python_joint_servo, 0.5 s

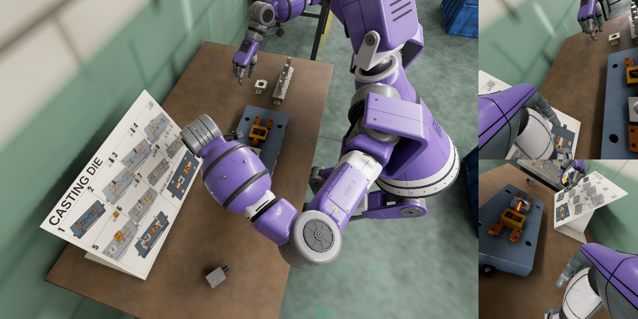R joints 135 56 -102 110 110 -51 -22, 493 -118 99, 0 1 -100, 34 94 1, 22, tips 15 21 124, 15 73 125, 6 43 74, -10 40 66. L joints 125 76 -78 107 107 -69 -19, 492 281 153, 0 0 -100, -65 76 0, 21, tips 15 -22 124, 15 -72 125, 6 -44 74, -10 -40 66. Torso joints 352. Base. Camera 240 689 792, 19 -53 -82, -95 -32 -2
right.servo_j([2.362, 0.973, -1.779, 1.912, 1.927, -0.899, -0.392])
right.gripper.move(0.022)
right.move_thumb(0.015, 0.021, 0.124)
right.move_index(0.015, 0.073, 0.125)
right.move_middle(0.006, 0.043, 0.074)
right.move_ring(-0.010, 0.040, 0.066)
left.servo_j([2.181, 1.331, -1.367, 1.861, 1.863, -1.199, -0.339])
left.gripper.move(0.021)
left.move_thumb(0.015, -0.022, 0.124)
left.move_index(0.015, -0.072, 0.125)
left.move_middle(0.006, -0.044, 0.074)
left.move_ring(-0.010, -0.040, 0.066)
torso.move(0.352)
base.move(0.000, 0.000, 0.000)

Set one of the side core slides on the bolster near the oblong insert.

right.servo_j([2.238, 0.941, -1.677, 1.454, 2.230, -1.284, -1.187])
right.move_thumb(0.015, 0.022, 0.124)
left.servo_j([2.181, 1.330, -1.366, 1.860, 1.863, -1.200, -0.339])
